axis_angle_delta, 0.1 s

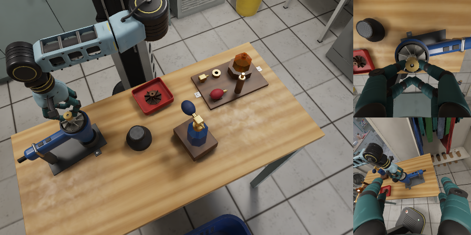R 414 -281 411, 58 56 -60, 44 -83 -34, 112, tips 19 -66 131, 19 66 131, -19 66 131, -19 -66 131. L 498 -25 190, 0 0 -100, 45 -90 0, 17, tips 19 17 130, 19 -17 130, -19 -4 126, -19 6 126. Base. Camera 833 353 824, -46 -6 -89, -7 100 -4

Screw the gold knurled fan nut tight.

right position: 0.0 0.0 0.0; rotation: -0.60 0.78 -0.18 0.1
left position: -0.1 1.3 0.0; rotation: 0.00 0.00 -1.00 37.0; gripper: 0.2; thumb: 0.0 -2.7 -1.5; index: 0.0 4.0 -2.7; middle: 0.0 2.6 -1.9; ring: 0.0 -2.7 -1.9
base: 0.0 0.0 0.0
